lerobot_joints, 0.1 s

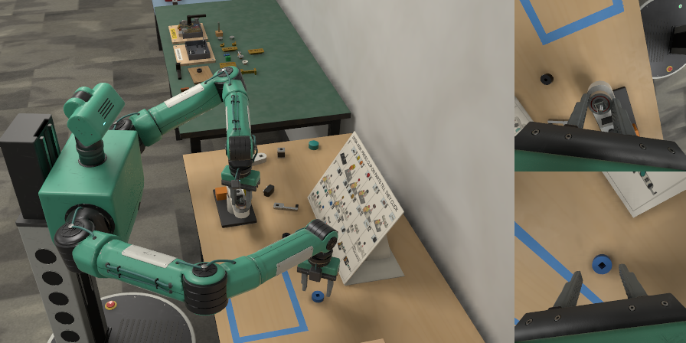R joints 99 29 -105 75 -80 81 -29, 705 -180 42, 0 1 -100, 96 -27 0, 60. L joints 109 32 -96 116 106 -88 -22, 470 80 141, -1 1 -100, -97 26 1, 37. Torso joints 493. Base. Camera 607 -1343 1325, -5 80 -60, 100 5 -1
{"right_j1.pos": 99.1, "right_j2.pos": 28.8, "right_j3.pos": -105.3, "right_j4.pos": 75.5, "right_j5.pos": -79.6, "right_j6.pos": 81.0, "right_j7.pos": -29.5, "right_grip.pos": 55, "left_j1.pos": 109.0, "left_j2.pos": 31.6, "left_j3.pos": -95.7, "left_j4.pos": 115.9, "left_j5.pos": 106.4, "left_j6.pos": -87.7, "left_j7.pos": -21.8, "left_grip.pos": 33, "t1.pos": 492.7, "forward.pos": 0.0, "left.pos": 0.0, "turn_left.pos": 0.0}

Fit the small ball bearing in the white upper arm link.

{"right_j1.pos": 99.1, "right_j2.pos": 28.8, "right_j3.pos": -105.3, "right_j4.pos": 75.5, "right_j5.pos": -79.6, "right_j6.pos": 81.0, "right_j7.pos": -29.5, "right_grip.pos": 55, "left_j1.pos": 108.2, "left_j2.pos": 31.7, "left_j3.pos": -96.4, "left_j4.pos": 116.5, "left_j5.pos": 105.3, "left_j6.pos": -86.9, "left_j7.pos": -21.4, "left_grip.pos": 0, "t1.pos": 492.7, "forward.pos": 0.1, "left.pos": 0.1, "turn_left.pos": 0.0}
